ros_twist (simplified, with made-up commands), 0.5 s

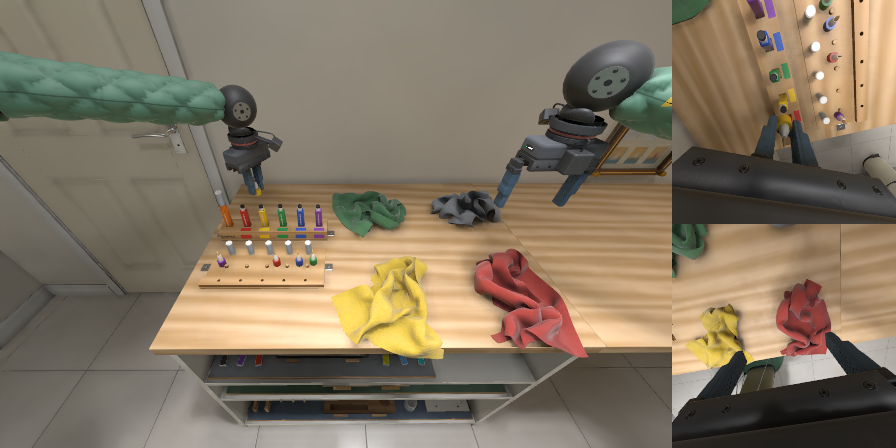R 536 -399 260, 0 0 -100, 0 -100 0, 110. L 741 201 174, 0 0 -100, -87 50 0, 20. Base. Camera 146 -4 533, 77 -2 -64, -3 -100 0

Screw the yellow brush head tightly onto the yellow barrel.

right_twist: {linear: {x: -0.001, y: 0.000, z: 0.000}, angular: {x: 0.00, y: 0.00, z: 0.00}}
right_gripper: {position: 0.110}
left_twist: {linear: {x: 0.002, y: -0.002, z: -0.048}, angular: {x: 0.00, y: 0.00, z: 0.00}}
left_gripper: {position: 0.000}
cmd_vel: {linear: {x: 0.000, y: 0.000}, angular: {z: 0.000}}
